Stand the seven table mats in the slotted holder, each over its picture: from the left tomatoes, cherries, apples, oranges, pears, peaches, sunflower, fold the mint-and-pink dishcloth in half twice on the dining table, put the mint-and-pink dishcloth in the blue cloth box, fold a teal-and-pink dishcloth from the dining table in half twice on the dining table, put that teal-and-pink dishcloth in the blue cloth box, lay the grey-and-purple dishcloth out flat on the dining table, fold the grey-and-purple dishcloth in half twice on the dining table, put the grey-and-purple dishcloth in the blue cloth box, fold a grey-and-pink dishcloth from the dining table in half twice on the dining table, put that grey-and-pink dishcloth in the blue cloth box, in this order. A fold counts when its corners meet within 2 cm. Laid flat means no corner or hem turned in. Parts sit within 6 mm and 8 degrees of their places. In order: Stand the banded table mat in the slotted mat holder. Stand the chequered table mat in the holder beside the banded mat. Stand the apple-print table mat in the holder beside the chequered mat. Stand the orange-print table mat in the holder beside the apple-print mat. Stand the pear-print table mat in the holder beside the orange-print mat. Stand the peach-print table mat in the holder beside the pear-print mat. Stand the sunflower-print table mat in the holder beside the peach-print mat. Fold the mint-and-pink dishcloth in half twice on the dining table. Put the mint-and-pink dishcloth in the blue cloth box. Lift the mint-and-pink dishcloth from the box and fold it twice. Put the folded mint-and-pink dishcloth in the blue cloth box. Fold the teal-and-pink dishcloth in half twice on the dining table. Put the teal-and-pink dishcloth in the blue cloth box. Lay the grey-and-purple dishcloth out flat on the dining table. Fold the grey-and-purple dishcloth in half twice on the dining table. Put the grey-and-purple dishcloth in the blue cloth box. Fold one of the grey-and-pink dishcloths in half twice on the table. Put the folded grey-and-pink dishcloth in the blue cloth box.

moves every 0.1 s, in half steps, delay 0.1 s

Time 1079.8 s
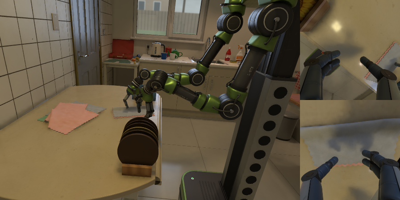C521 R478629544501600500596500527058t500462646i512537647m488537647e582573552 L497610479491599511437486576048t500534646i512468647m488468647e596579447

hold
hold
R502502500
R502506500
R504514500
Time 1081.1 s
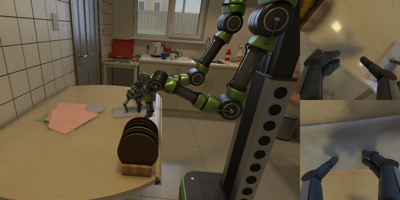C521 R479636545501600500596499527058t500462646i512537647m488537647e581572553 L497610479491599511437486576048t500534646i512468647m488468647e596579447

R502504500
R502504500
R502504500502500500500
hold
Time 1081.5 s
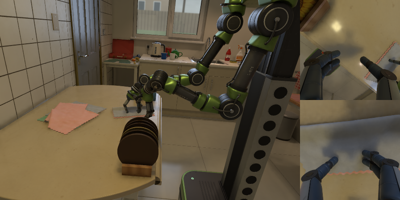C521 R479637545501600500596499527058t500462646i512537647m488537647e581572553 L497610479491599511437486576048t500534646i512468647m488468647e596579447

hold
R502500500
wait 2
Rt500505500i500495500m500495500
hold
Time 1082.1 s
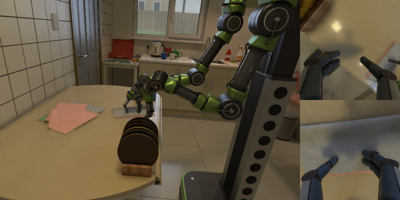C521 R479637545501600501596499527057t500463646i512537647m488537647e581572552 L497610479491599511437486576048t500534646i512468647m488468647e596579447

Rt500505500i500495500m500495500
Rt500505500i500495500m500495500
Rt500505500i500495500m500495500
Rt500505500i500495500m500495500
